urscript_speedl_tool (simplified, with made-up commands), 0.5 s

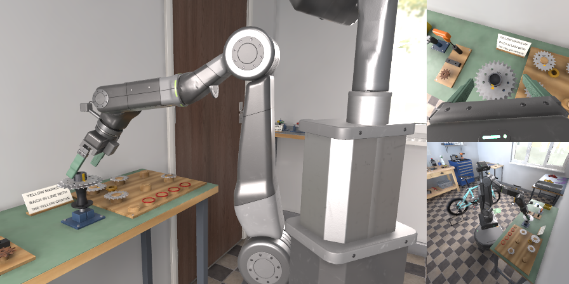R -361 232 838, -58 81 8, 14 0 99, 110. Base. Camera 381, 0 19 98, 100 0 0

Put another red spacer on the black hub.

speedl(in_tool([-0.133, 0.122, -0.046, -0.32, -0.06, 0.49]), a=5)
rq_move(131)
set_base([0.000, 0.000, 0.000])
